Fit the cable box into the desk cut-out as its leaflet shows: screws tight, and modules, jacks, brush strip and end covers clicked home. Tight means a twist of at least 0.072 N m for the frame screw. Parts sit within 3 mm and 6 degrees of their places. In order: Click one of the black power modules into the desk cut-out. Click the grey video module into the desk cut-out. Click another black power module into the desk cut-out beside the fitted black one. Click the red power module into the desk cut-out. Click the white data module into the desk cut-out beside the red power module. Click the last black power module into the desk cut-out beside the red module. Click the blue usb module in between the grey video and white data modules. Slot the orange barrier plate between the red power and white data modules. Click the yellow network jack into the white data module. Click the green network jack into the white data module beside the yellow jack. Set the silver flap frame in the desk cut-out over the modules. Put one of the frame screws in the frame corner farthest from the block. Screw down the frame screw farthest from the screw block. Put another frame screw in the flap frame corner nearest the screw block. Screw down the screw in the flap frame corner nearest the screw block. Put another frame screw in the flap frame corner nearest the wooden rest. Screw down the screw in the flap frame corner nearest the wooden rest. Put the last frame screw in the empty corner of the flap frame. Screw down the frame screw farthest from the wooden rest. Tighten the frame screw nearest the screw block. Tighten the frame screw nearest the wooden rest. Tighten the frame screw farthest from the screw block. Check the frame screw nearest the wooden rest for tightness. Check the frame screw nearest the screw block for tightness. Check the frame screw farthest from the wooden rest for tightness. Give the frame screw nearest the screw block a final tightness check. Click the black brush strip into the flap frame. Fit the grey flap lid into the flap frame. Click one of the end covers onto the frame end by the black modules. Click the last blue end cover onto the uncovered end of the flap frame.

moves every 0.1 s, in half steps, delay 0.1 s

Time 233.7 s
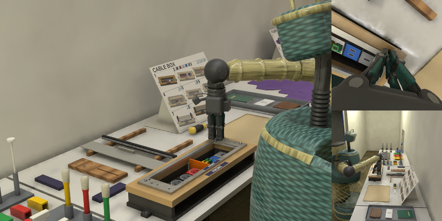C518 R540655654500600500559500581007e655609688

R506500506502606499500
R508500505500606500500
R508500502500604500500
R510500501500602500500e514482491
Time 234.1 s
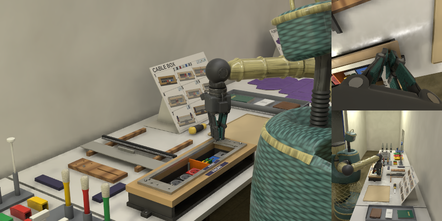C518 R542655655500600500599500513007e658605687

R509500499502600499500e512484493
R508500497502600499500e509482492
R507500493500600500500e508480490
R506500494500600500500e509480492
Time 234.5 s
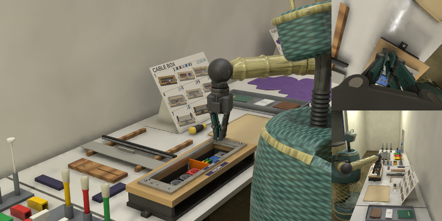C518 R544655654500600500580500441007e660601685

R506500494500600500500e506480491
R505500492502602499500e505476490
R504500491502602499500e501476490
R501500490500600500500
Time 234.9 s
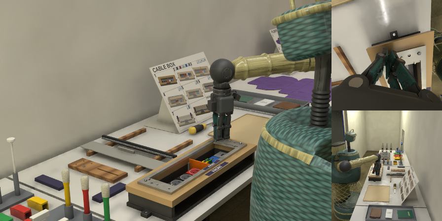C518 R545655653500600500525500403007e661597683

R499500491500600500500
R496500490500600500500
R495500492500600500500e494474490
R496500493502600499500e492476491
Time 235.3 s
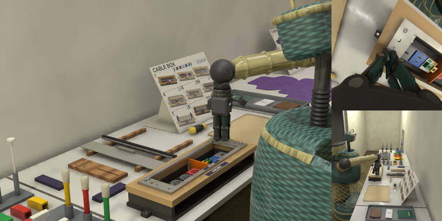C518 R544655651500600500443500418007e661589680

R494500494502600499500
R492500495500600500500
R491500496500602500500
R492500498500604500500e489468486
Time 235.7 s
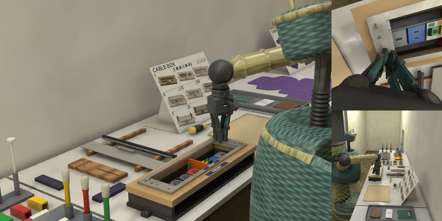C518 R543655650500600500402500481007e659582677

R490500499502606499500
R489502502500604500500e487466482
R492500503500600500500e492470484
R495500503500564500500e495482489
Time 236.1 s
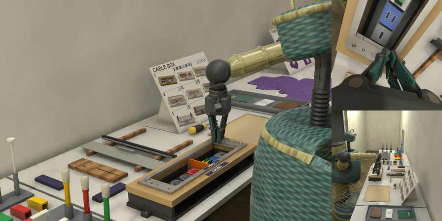C518 R541655650500600500417500556007e657575674

R498500501500524500500
R500500500
hold
R500500500500500500510
